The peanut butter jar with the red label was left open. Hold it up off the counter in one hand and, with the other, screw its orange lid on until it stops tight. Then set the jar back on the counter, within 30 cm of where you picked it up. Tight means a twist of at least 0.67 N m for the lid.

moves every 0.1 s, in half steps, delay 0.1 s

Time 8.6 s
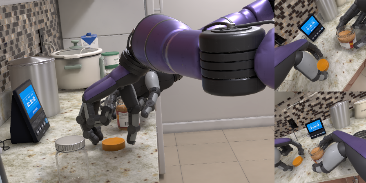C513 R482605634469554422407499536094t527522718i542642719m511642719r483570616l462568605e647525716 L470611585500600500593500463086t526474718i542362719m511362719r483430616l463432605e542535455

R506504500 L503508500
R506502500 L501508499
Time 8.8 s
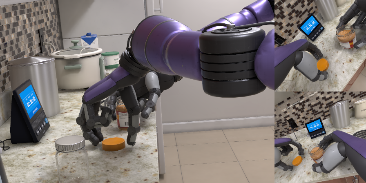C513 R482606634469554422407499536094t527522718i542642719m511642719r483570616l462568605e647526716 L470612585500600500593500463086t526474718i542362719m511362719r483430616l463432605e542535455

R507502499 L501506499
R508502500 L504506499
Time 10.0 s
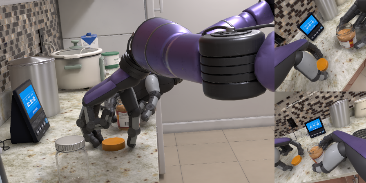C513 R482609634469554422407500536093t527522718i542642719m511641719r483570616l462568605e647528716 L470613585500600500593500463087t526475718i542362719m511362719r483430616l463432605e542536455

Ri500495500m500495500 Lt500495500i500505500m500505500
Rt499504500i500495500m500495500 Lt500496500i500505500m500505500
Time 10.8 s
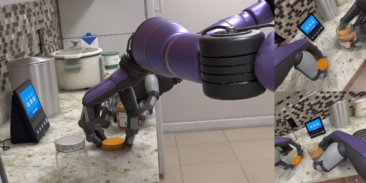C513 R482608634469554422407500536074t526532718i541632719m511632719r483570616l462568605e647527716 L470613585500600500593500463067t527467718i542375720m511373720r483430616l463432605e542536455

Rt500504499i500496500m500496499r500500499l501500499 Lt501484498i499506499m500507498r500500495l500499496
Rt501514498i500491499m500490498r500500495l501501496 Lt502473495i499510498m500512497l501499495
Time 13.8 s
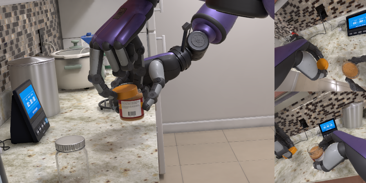C513 R488589595471555422406500535069t526535718i541629720m510629719r482575598l461574589e624481697 L484564562510599512578485560064t526465718i541376719m511374719r482425598l461427589e551497461

R521464376e403438418 L535426444500450489500e525458523
R521464376500492500500e409444415 L532432447499456490500e525464517
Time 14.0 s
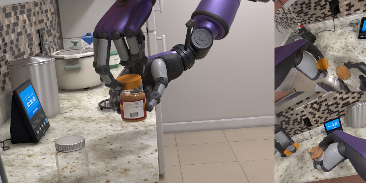C513 R489587585471555421406499534069t526535718i541629720m510630719r482575598l461574589e619476693 L486558558510598515568482571064t526465718i541376719m511374719r482425598l461427589e552493461

R520466380e416452414 L526452452499466493500e517472512
R517468391499494499500e427470426 L520482466497482494500e507494507
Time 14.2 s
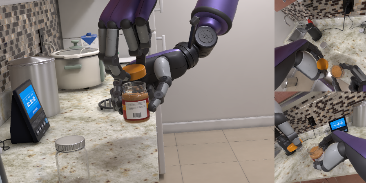C513 R491584572473555421405499532069t526535718i541629720m510629719r482575598l461574589e612467683 L489551553509598518556480581064t526465718i541376719m511374719r482425598l461427589e553487459

R514472411497494500500e441488446 L513504482e500514511
R509478441e455502463 L507506493
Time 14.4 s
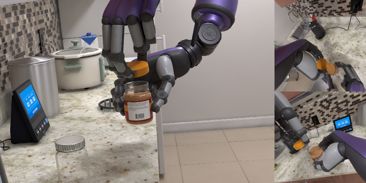C513 R493581558474555421405500531069t526535718i541629720m510629719r482575598l461574589e604459671 L491551549509598519551479583064t526465718i541376719m511374719r482425598l461427589e554484456

R506486466e468512484
R504488487e477522503
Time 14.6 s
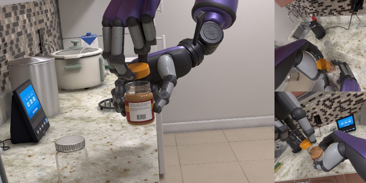C513 R494580555474555421405500530069t526535718i541629720m510629719r482575598l461574589e602457668 L491551549510598518552479583064t526465718i541376719m511374719r482425598l461427589e554484456

Re481524510
hold
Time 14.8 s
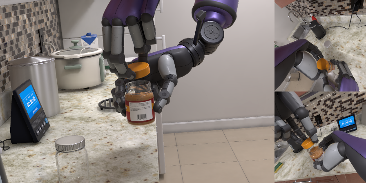C513 R494579554475555420405500530069t526535718i541629720m510629719r482575598l461574589e602457667 L492551549511598517552480583064t526465718i541376719m511374719r482425598l461427589e554484457

hold
hold
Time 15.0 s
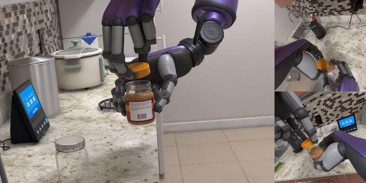C513 R494580554475555420404500530069t526535718i541629720m510629719r482575598l461574589e602458668 L491551549511598517552480583064t526465718i541376719m511374719r482425598l461427589e554484457

L504498499
R503492500
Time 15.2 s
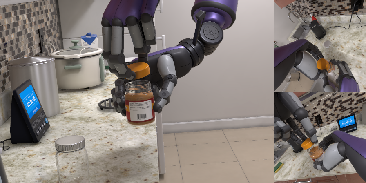C513 R494579554475554420404500529069t526535718i541629720m510629719r482575598l461574589e602458669 L491551549511598517552480583064t526465718i541376719m511374719r482425598l461427589e554484457

R503492500
hold
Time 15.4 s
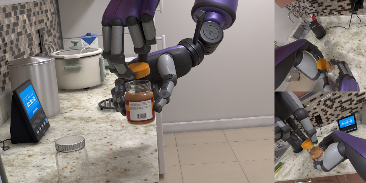C513 R494579554475554420404500529069t526535718i541629720m510629719r482575598l461574589e602458669 L491551549511598517552480583064t526465718i541376719m511374719r482425598l461427589e554484457

hold
L506498500
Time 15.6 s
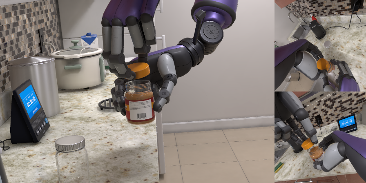C513 R494579554475554420404500529069t526535718i541629720m510629719r482575598l461574589e602458668 L491551549511598517552480583064t526465718i541376719m511374719r482425598l461427589e554484457

L506502500
L503508500501500499500
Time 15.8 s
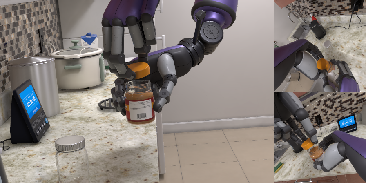C513 R494579554475554420404500529069t526535718i541629720m510629719r482575598l461574589e602458668 L491551549511598517552480583064t526465718i541376719m511374719r482425598l461427589e554484457

L501510499
L501510499
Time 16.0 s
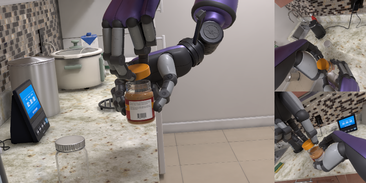C513 R494579554475554420404500530069t526535718i541629720m510629719r482575598l461574589e602458668 L491553549511598518551479583064t526465718i541376719m511374719r482425598l461427589e554485457

L503510497
R504494501 L504510499
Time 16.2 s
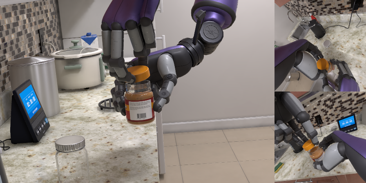C513 R494579554475554420404500529069t526535718i541629720m510629719r482575598l461574589e602458669 L491554549511598518552479583064t526465718i541376719m511374719r482425598l461427589e553486456

L506510500
L504508501
